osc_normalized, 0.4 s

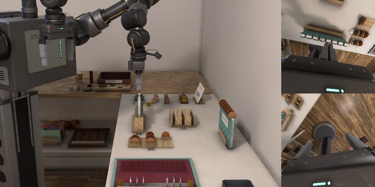R 352 -161 342, 0 0 -100, 0 -100 0, 110. L 451 205 172, 1 0 -100, 53 -85 0, 3. Camera 1223 -1036 570, -50 82 -28, 85 52 0

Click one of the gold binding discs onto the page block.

[0.000, 0.000, 0.000, 0.000, 0.000, 0.000, -1.00, -0.197, 0.361, -0.029, 0.000, 0.000, 0.000, 1.00]
